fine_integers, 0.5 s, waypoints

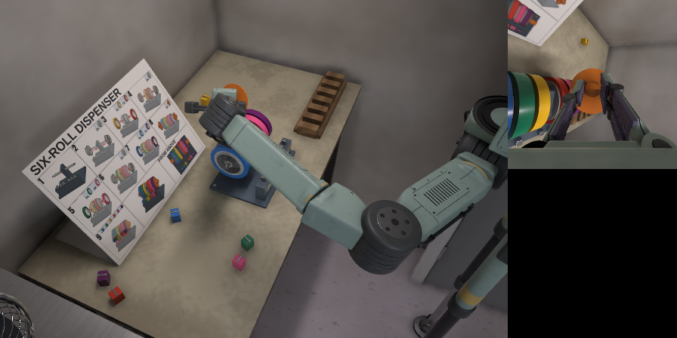R 780 214 208, 60 -60 -54, 32 -44 84, 26. Base. Camera 180 765 864, 45 -49 -74, -74 -67 -1
78046,21447,20764,20494,7460,5082,2625,0,0,0

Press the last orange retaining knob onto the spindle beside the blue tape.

70457,31071,21718,17477,9694,3814,12,1,4,-1
